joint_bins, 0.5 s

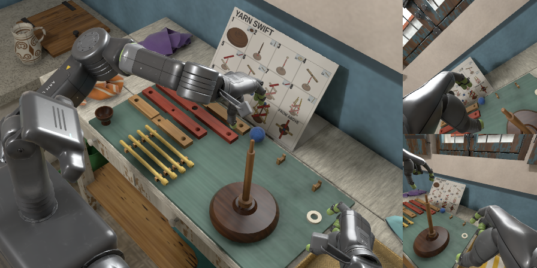R joints 33 60 21 106 99 -87 17, 427 -362 299, 10 60 -80, 94 21 27, 49, tips 15 2 124, 15 89 123, 7 44 75, -10 40 67, -21 39 60. L joints 118 7 -80 88 62 -97 80, 524 -59 349, 23 1 -97, -97 -5 -23, 76, tips 15 -2 124, 24 -92 125, 7 -95 125, -10 -40 66, -21 -39 60. Torso joints 237. Base. Camera -108 -575 1119, 48 50 -72, 73 -69 0

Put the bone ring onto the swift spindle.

191 106 28 109 68 135 110 85 128 135 117 128 121 119 128 128 128 128 128 128 128 128 128 116 174 127 124 134 154 81 125 128 119 128 128 139 128 128 138 127 128 128 128 128 128 128 128 128 128 128
